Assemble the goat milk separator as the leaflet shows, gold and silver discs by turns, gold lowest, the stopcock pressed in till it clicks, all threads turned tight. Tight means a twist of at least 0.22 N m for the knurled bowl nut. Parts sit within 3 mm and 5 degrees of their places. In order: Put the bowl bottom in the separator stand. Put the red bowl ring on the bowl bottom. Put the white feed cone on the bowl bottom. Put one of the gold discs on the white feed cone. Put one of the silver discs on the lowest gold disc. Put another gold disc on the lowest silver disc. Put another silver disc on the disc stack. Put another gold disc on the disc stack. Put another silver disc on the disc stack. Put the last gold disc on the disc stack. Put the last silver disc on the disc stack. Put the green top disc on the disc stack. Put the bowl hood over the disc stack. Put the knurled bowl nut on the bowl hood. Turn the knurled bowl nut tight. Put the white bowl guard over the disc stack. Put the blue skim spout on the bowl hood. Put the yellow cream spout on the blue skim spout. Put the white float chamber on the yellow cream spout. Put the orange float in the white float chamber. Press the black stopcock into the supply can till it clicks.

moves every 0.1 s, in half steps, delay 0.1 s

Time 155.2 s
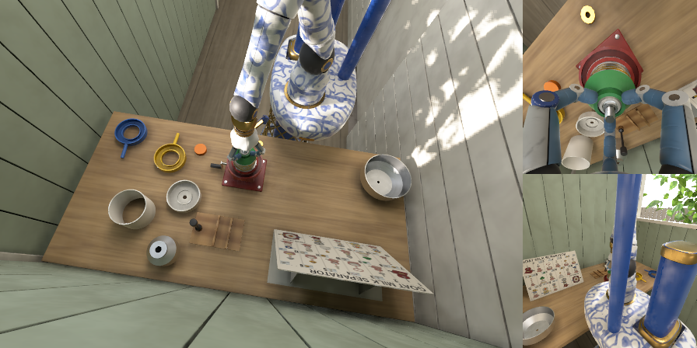C568 R498688349500600500523500403037t500473632i523514632m477513632e526560388

Rt500504499i495497498m505497498
Rt500500501i499500500m501500500
Rt500499500i501500500m499500500
Rt500498500i501501500m499501500
R500502500t500498500i502501500m498501500
Rt500497500i502501500m498501500
Rt500495501i504502501m496502501
Ri504502501
Ri504503501m498501500
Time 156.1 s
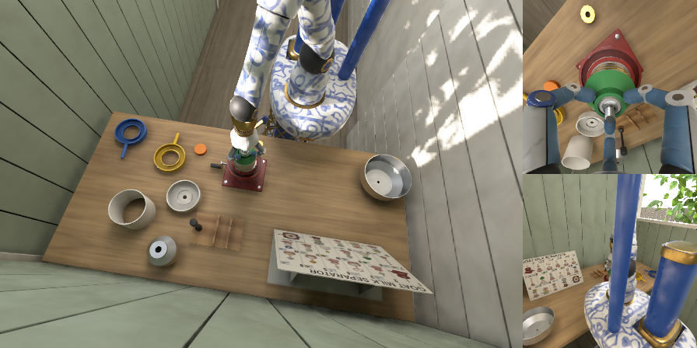C568 R498688349500600500523500403047t500468633i527516632m473515632e526560388

Rt500500501i502501500m499501500
R500490500t500501500i500500501m499500501
R500472500
R500454500m499500501
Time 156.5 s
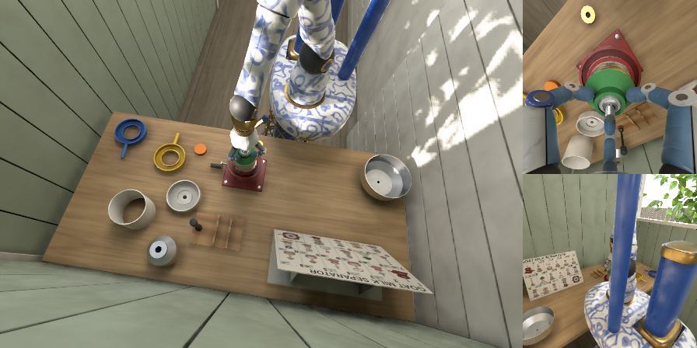C568 R497685349500600500523500403049t500468633i528517633m472516633e527559389

R500438500
R500436500
R500444500
R500462500
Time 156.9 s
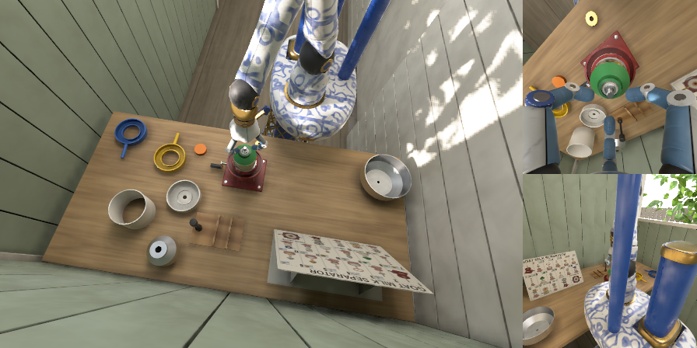C568 R498673349499600500523500403048t500468633i528516633m472516633e535555395

hold
hold
hold
hold
